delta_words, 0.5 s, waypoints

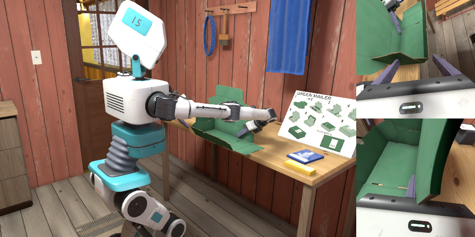R 360 569 1527, -44 64 63, 81 -1 58, 2. L 90 502 1618, 67 71 -23, -66 42 -62, 116. Base. Camera 1357, 0 29 96, 100 1 0

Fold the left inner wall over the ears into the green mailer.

R left 4 down 20 near 1 tipnear 1 close 1 L right 58 down 3 near 3 tipaway 7 cw 2 tipleft 6 B500500500
